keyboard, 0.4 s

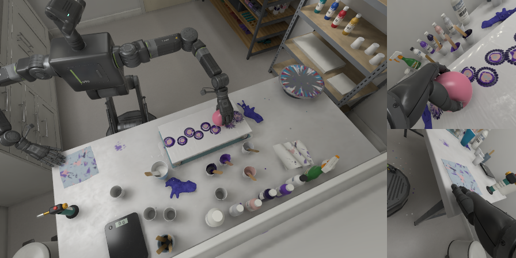R -852 1110 399, 3 100 -3, 94 -3 -34, 29, tips 56 104 74, 26 143 97, 5 154 102, -17 145 98, -40 123 85. L 159 967 580, 0 100 0, -34 0 94, 73, tips 16 -1 124, 21 -88 126, 4 -90 125, -12 -86 122, -28 -85 109. Base. Camera 1097, 0 89 46, 100 0 0

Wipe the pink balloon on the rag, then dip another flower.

R> x15 L> a4 r45 s1 x15
